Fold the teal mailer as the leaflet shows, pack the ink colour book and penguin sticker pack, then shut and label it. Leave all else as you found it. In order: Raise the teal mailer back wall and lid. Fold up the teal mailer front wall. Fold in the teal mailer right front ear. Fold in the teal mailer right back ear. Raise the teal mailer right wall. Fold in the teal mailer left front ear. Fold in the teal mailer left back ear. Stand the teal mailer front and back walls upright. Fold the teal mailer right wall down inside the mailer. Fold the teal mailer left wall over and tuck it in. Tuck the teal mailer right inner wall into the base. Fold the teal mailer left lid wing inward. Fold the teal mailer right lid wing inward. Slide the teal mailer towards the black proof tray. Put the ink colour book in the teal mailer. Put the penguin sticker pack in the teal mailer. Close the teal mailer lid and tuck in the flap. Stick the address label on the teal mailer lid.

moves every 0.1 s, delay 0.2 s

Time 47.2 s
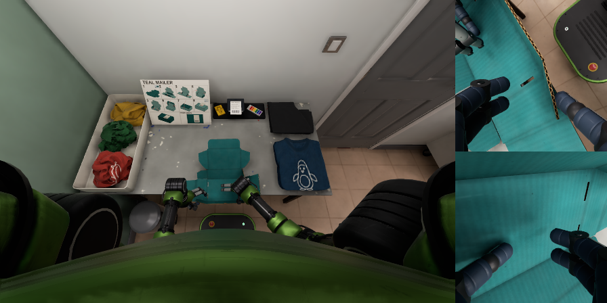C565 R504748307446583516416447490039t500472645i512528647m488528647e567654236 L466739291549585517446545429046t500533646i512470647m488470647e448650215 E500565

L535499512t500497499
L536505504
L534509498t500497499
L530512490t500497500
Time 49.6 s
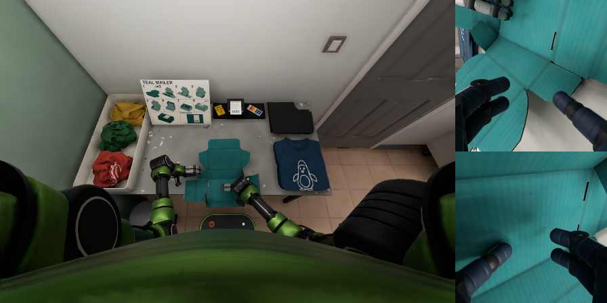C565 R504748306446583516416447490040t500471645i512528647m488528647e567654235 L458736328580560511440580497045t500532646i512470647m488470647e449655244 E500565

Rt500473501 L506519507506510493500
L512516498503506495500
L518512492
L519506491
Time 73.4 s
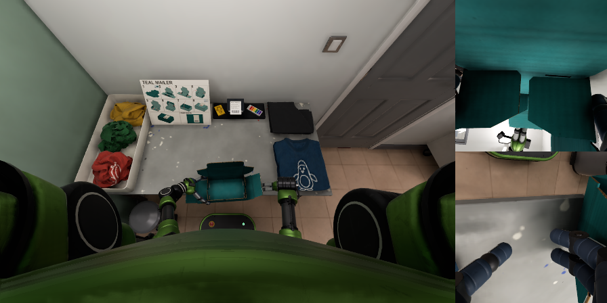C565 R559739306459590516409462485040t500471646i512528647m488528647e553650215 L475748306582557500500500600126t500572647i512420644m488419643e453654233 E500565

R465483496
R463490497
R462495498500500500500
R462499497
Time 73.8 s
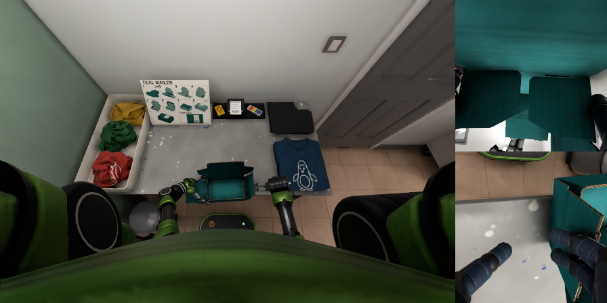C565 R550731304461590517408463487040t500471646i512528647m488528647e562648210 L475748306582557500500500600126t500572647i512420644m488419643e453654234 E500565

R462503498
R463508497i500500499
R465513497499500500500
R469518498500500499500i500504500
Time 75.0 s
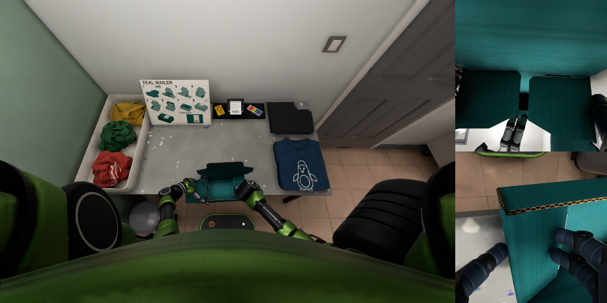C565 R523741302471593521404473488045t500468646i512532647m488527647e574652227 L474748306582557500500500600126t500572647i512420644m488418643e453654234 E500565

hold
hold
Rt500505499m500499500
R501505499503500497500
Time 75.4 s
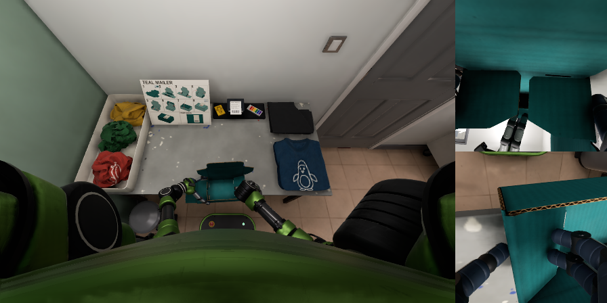C565 R524741302473594522404475488040t500469645i512529646m488524646e574652227 L475748306582557500500500600126t500572647i512420644m488418643e453654233 E500565

R503512498508502492500
R503516498511503489500m500499500
R504516498511503490500t500504500
R504512498509503492500t500503500i500496500m500498500
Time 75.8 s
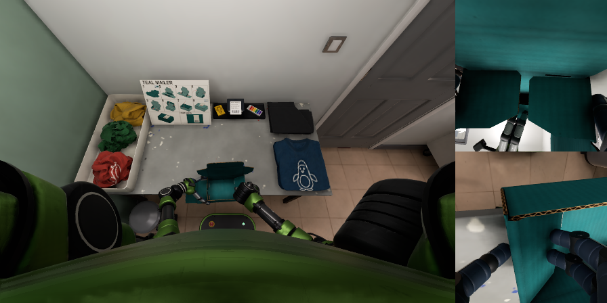C565 R524743302478594526403480488036t500472645i512527646m488523646e574652228 L475748306582557500500500600126t500572647i512420644m488418643e454654234 E500565

R504507498508502493500
R503503499506502496500t500503500m500497500
R504502499t500503500
R503501499501501504500t500504499i500496500m500497500
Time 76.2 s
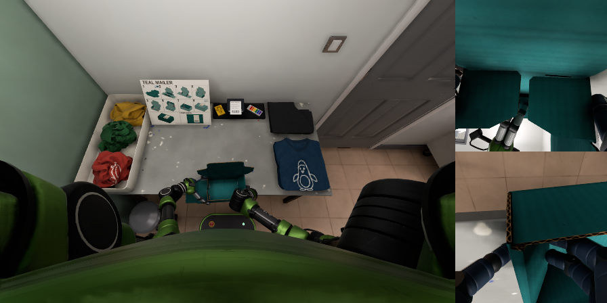C565 R525747302487592536401490490031t500475645i512524645m488522646e575653232 L475748306582557500500500600126t500572647i512420644m488418643e454654233 E500565

R503499499499500509500t500504499i500495500m500496500
R503497500499500513500t500505499i500494500m500495499
R502497500499500510500t500505499i500494499m500495499
Rt500507499i500493499m500495499
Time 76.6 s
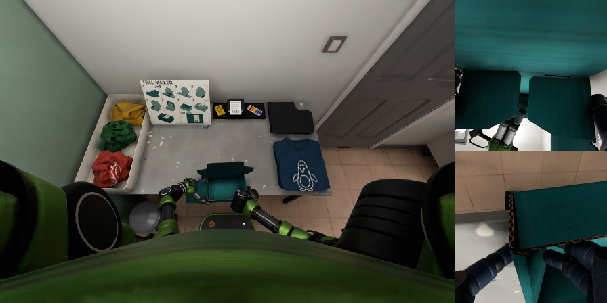C565 R526747302483591538401486491025t500478644i512522646m488519646e576652231 L475748306582557500500500600126t500572647i512420644m488418643e454654233 E500565

R500499499t500507498i500492498m500493498
Rt500508498m500493498
Rt500509497i500493498m500493498
Rt500510497i500493498m500493498
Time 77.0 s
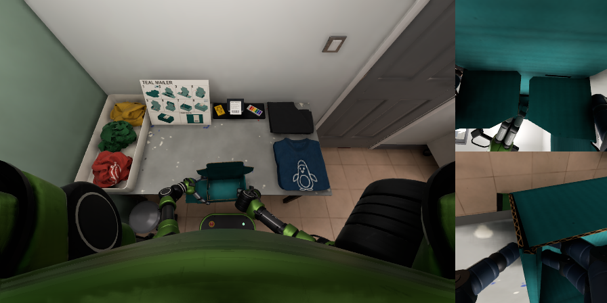C565 R527747302477590538403479491019t500481644i512518646m488516645e577651228 L475748306582557500500500600126t500572647i512420644m488418643e453654233 E500565

R500499500500500505500t500510497m500492498
R501498500499500513500t500510497i500494499m500492498
R502496500499500518500t500511496i500494498m500492497
R502496501500500518500t500511496i500495499m500491497
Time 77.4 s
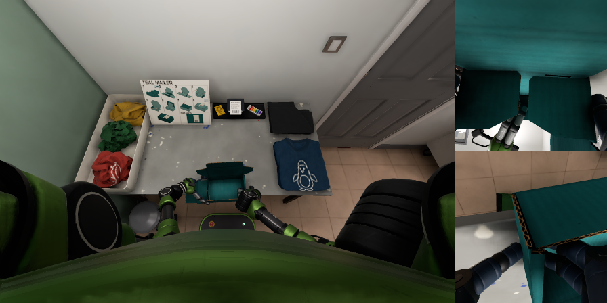C565 R527747302475589537403477491011t500485643i512513644m488512645e578651227 L474748306582557500500500600126t500572647i512420644m488418643e453654233 E500565

R501497501500500513500t500512496i500495499m500490497
Rt500512496m500489496
R498499500t500512495i500494498m500487494
Rt500514494i500493497m500485493
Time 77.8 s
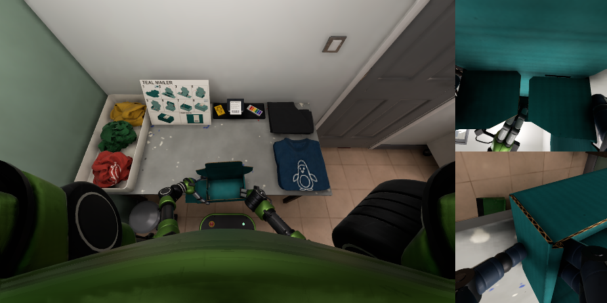C565 R528746302460584537409460491006t500488642i512510644m488511646e577649219 L474748306582557500500500600126t500572647i512420644m488418642e453654234 E500565

hold
Rt500515494i500492497m500484493
Rt500516493
Ri500491496m500483492
R497499501500502494500 L501500502500501500500
R496498503502504483500t500518492i500490496m500482491 L502500508500504500500
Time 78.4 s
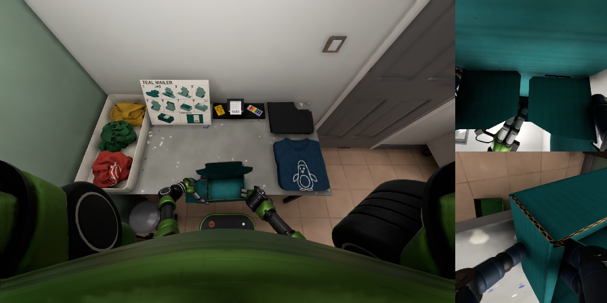C565 R527746302459584536409459491005t500488643i512509644m488511646e577649218 L474748306582557500500500600126t500572647i512420644m488418642e453654234 E500565

R494497503502506477500 L501500512500505500500
R495497503502505479500 L500499511500505500500
R496498502 L496497506
R498501500499500498500 L492494500500500500500
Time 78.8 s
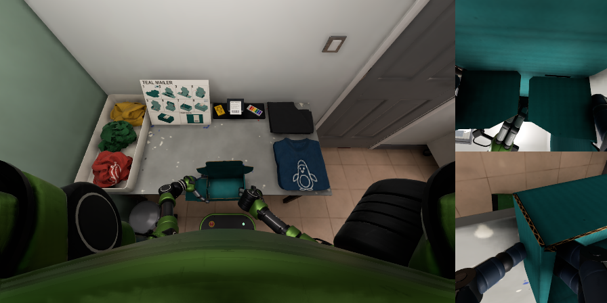C565 R527746302473588539404473494004t500488643i512509644m488510645e578651225 L474748308582557497503500600126t500572647i512420644m488418642e452655237 E500565

R500501499499499504500t500520490i500489495m500483492 L487491497
L482488496
L482488498
L488492499
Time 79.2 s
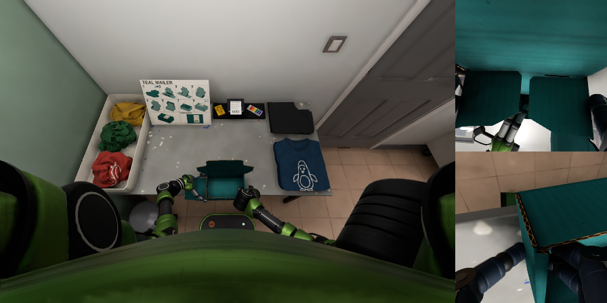C565 R527746302480590539402480496004t500488643i512509644m488509645e577652228 L472746309582557496505500600126t500571647i512420644m488420644e452655237 E500565

hold
hold
R500500499
hold
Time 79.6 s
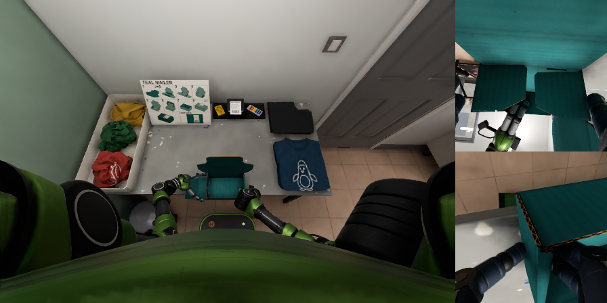C565 R527746303479590539402479496004t500488643i512509644m488510645e577652228 L467744309582557496505500600126t500569648i512420644m488423645e453655237 E500565

hold
hold
hold
R501499499 L500499499
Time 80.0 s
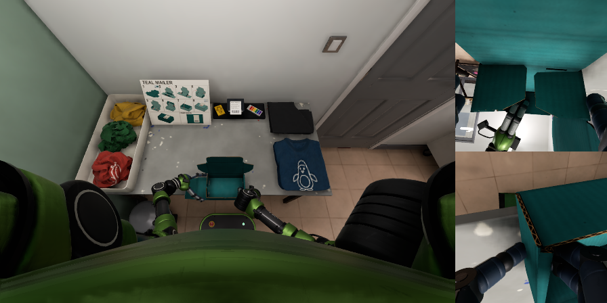C565 R527746302479590539402479496004t500488643i512509644m488510645e577652228 L467744309582557496505500600126t500569648i512420644m488423645e453655237 E500565

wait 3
L488497497504506503500t500501498i500510502m500508502
L478494495509513507500t500493498i500518502m500516502
L474493490516523511500
R500500500 L480494485520531514500t500491499i500512500m500512500
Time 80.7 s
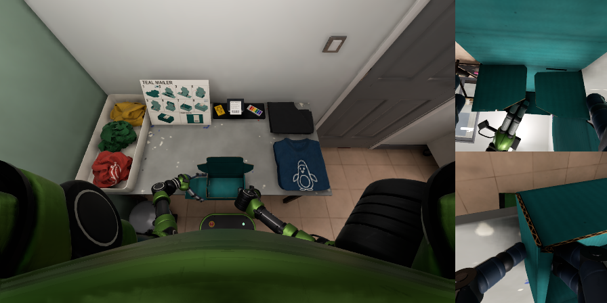C565 R527746302479590539402479496004t500488643i512509644m488510645e577652228 L467743308582558495506499600126t500569647i512422645m488424645e453655237 E500565

R500500500500500499500 L488490486524537516500t500490500i500512500m500511500
L494486490526541517500t500489500i500512500m500511500
R500500499 L503482497528542516500t500489500i500512500m500511500
L510482500527542515500t500490500i500512500m500511500
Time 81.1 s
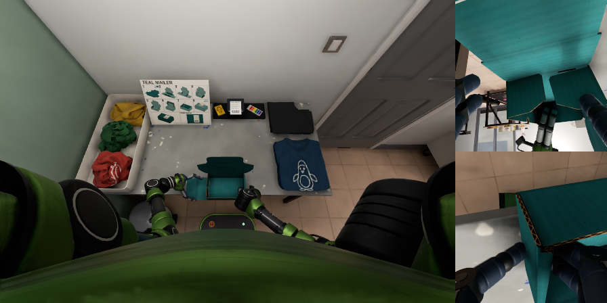C565 R527746302479590539402479496004t500488643i512509644m488510645e577652228 L459741304569571485538482591100t500559646i512441647m488442647e453655238 E500565

L516483501527542515500t500489500i500512500m500511500
R500500499500500499500 L518485500526541516500t500489500i500512500m500511500
L518486498527540516500t500489500i500512500m500512500
L517486497527539515500t500489500i500512500m500512500
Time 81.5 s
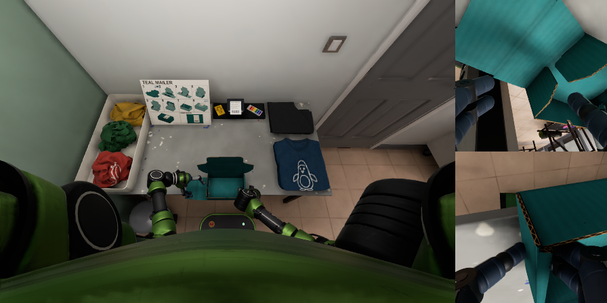C565 R527746302480590538402480496004t500488643i512509644m488510645e577652228 L460736304544588483580470552073t500546646i512456647m488455647e453654233 E500565

L516487495527539515500t500488500i500512500m500512500
L515487494527539515500t500497499i500502499m500502499
L515487494527539515500t500488497i500509498m500509498
L514487495527539514500t500498500i500501500m500502500
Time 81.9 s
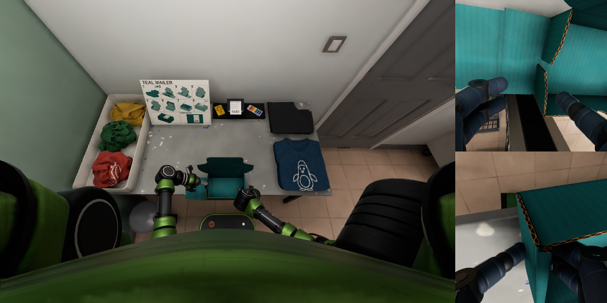C565 R527746302480590538402481496004t500488643i512509644m488509645e577652229 L466732303521598498598479500047t500533646i512469647m488468647e452653224 E500565

L514488495527539514500t500489498i500508499m500509499
L513489495527539514500t500500501i500501501m500501501
L513489494527539514500t500494498i500504499m500505499
L512488495527539514500t500503501i500499501m500499501
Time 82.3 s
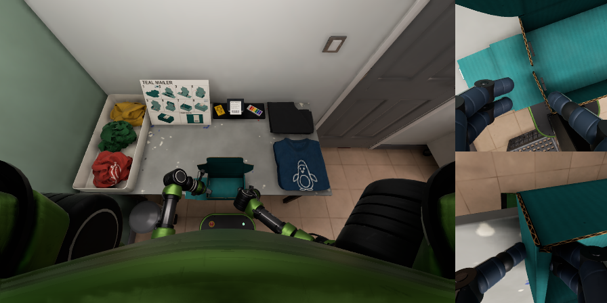C565 R527746302480590538402481496004t500488643i512509644m488509645e577652229 L470727302508597523588504453034t500526645i512474646m488474646e446650215 E500565

L512489495525538513500
Rt500519491i500489496m500482491 L513491497522536512500
L516498500517533510500m500499500
L521504504512531508500
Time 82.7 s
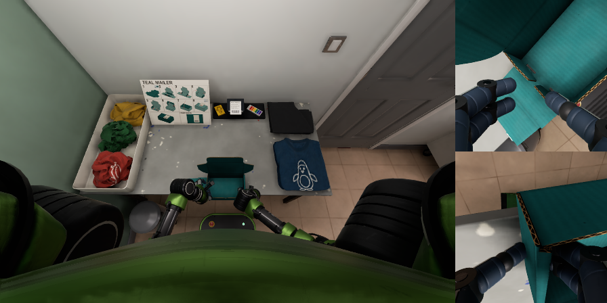C565 R527746302480590538402481496004t500488643i512509644m488509645e577652229 L475723301510587549555536425031t500524645i512476646m488476647e436646208 E500565

L530511509509535507500
L539514513508540508500
L544515514509546510500
L545513513511549511500
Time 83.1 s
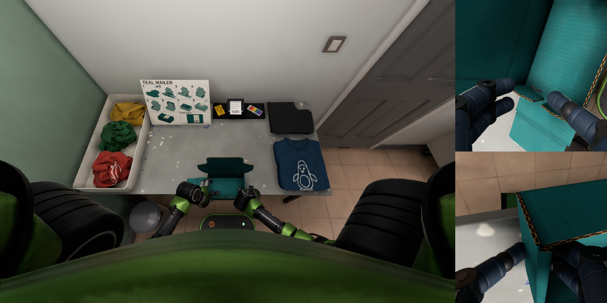C565 R527746302481590538402481496004t500488643i512509645m488510645e577652229 L482724303522579557519554418033t500526645i512475647m488475647e431646210 E500565

L543510512512550511500
L541509512512549510500
L540509513512548510500
L539509513512548510500
